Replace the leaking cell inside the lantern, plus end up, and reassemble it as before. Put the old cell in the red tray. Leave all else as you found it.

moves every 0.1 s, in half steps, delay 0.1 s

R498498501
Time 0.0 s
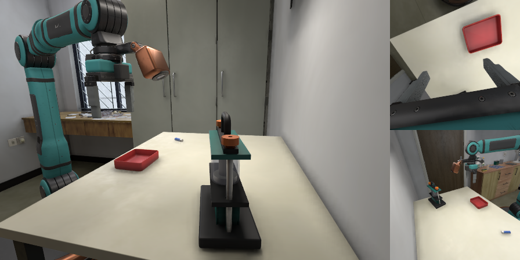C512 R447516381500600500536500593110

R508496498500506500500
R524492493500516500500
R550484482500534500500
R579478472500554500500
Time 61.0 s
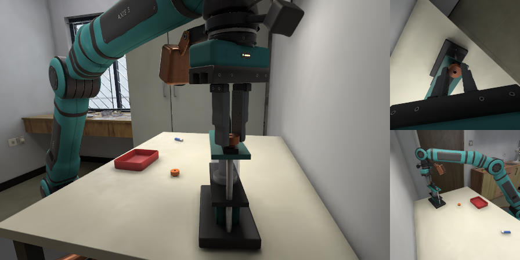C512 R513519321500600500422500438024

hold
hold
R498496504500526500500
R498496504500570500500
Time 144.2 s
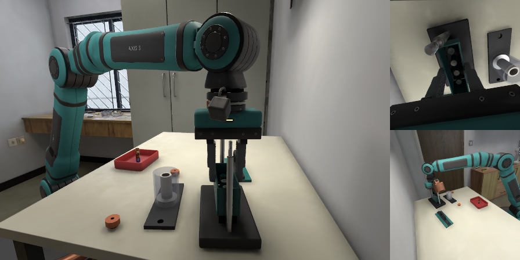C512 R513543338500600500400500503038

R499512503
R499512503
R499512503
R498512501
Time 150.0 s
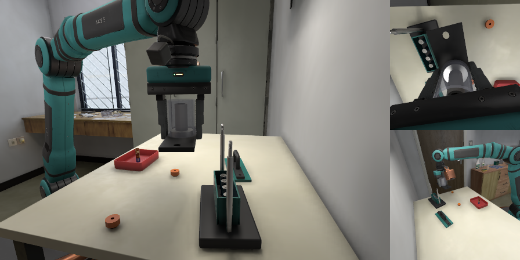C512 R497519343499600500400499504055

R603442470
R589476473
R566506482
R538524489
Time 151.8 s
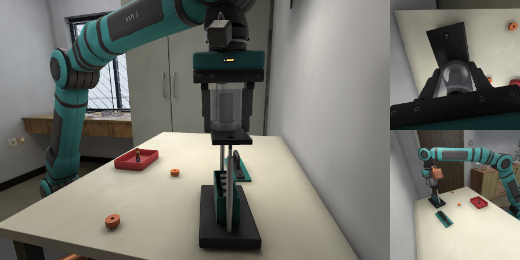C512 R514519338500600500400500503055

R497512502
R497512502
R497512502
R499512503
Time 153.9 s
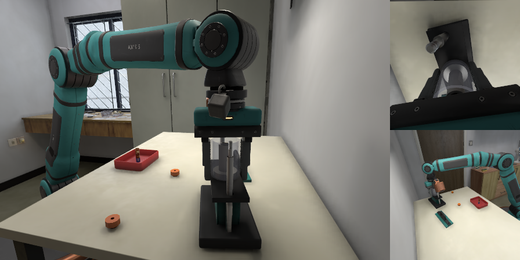C512 R513542337500600500400500503055

hold
hold
R499500503500500500515
hold
hold
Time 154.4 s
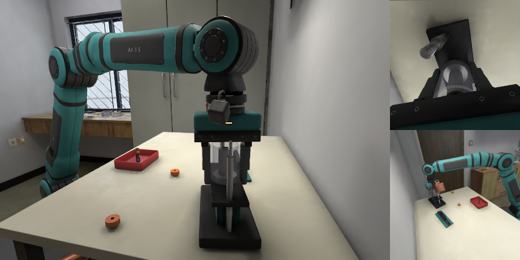C512 R513544337500600500400500503069

hold
R499486503
R499468503
R499440503
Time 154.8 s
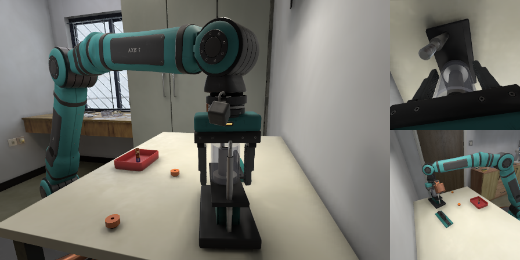C512 R513543337500600500400500503070

R499410503
R499394505
R500390507
R504396523
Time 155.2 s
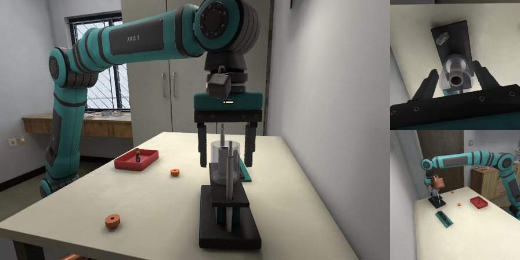C512 R514531338500600500400500503070

R511406547
R522422580
R531440612
R538466631
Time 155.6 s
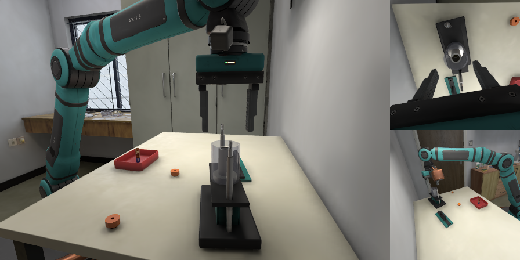C512 R516517345500600500400500503070

R540490643
R541514645
R540538643
R538560635
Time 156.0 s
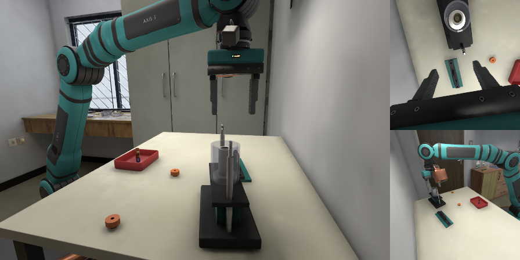C512 R522516366500600500400500503070

R533584622
R527604600
R520616577
R513612553
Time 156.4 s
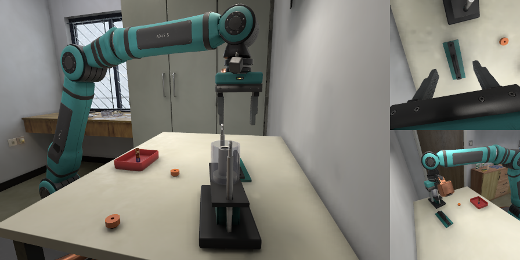C512 R528527382500600499400500503070

R506594534
R503564517
R501534509
hold
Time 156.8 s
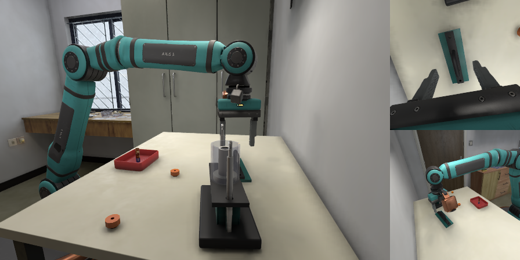C512 R530543389500600500400500503070

hold
R498500501500502500500
hold
hold
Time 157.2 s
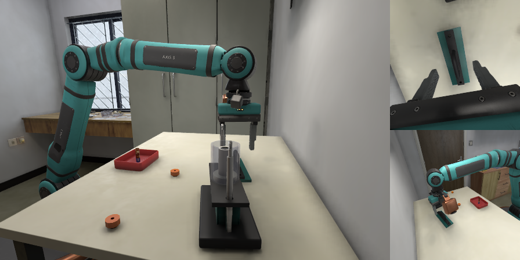C512 R530545390500600500400500504070

hold
R498510504
R499524505
R498546508
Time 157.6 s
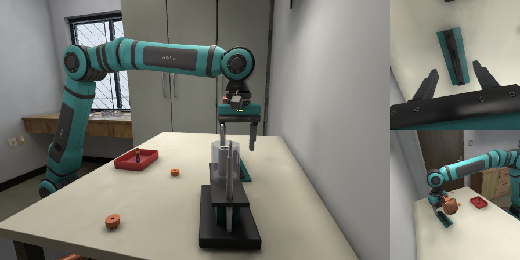C512 R530546390500600500400500504070

R498560508
R497564506
R498558504
R497548502
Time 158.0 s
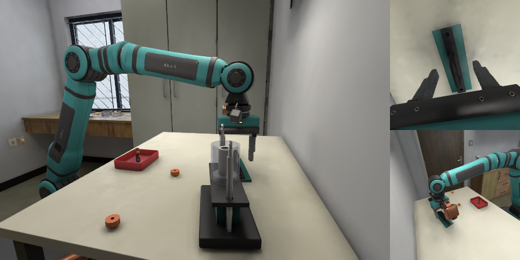C512 R530556391500600500400500504070

R497538502
R498524501
hold
hold
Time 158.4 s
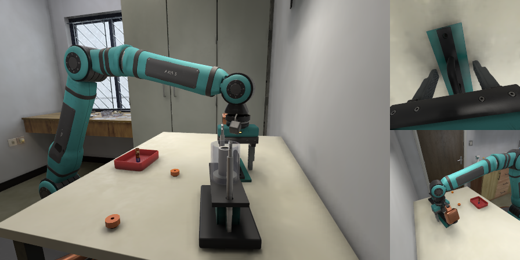C512 R530561391500600500400500504070

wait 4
R497498499
hold
hold
R497498499500500500478
hold
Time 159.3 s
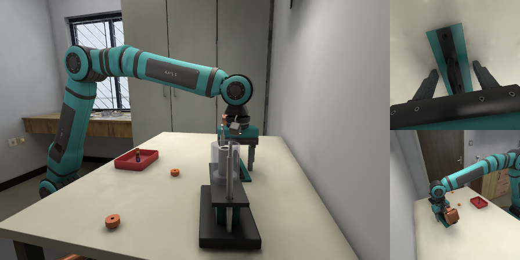C512 R529561391500600500400500504067

hold
hold
R498486501
R498468501
R499438498500500500490
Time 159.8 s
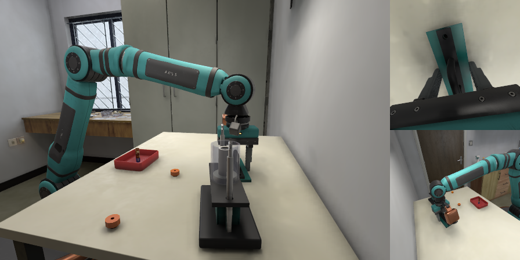C512 R529560391500600500400500504055

R497404495
R496376489
R493358483
R489350474
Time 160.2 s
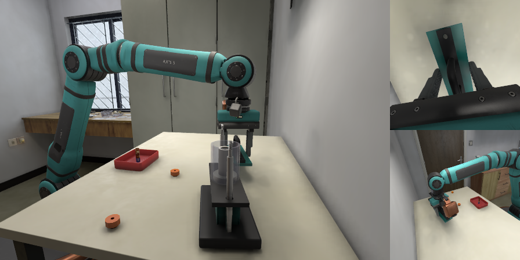C512 R529544389500600500400500504055

R487350461
R482356446
R477364430
R473380411
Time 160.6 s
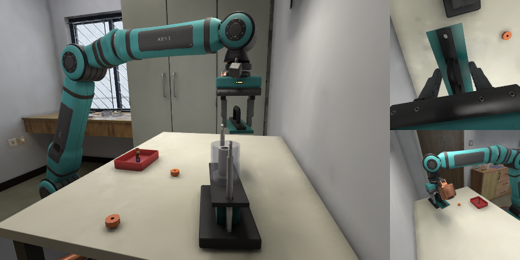C512 R527522382500600500400500504055

R468398394
R463422378
R459448367
R456474359
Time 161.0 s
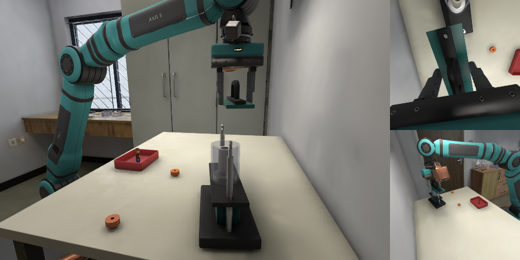C512 R522508365500600500400500504055

R455500357
R459522367
R464538387
R473546418
